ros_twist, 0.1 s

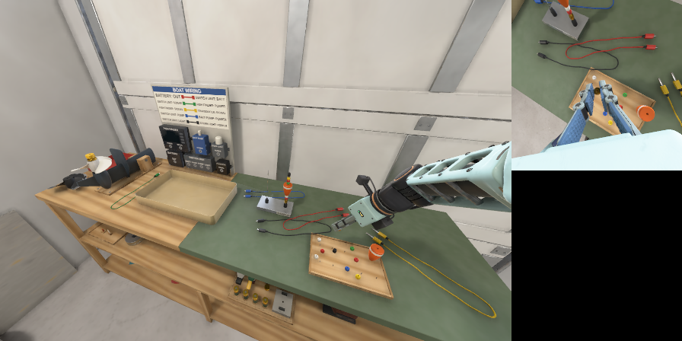R 484 194 150, 21 38 -90, 88 -48 0, 15. Camera -8 188 616, 68 51 -53, 60 -80 0

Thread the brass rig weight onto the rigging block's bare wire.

twist: {linear: {x: 0.023, y: 0.222, z: 0.085}, angular: {x: -0.01, y: -0.07, z: -0.27}}
gripper: {position: 0.010}
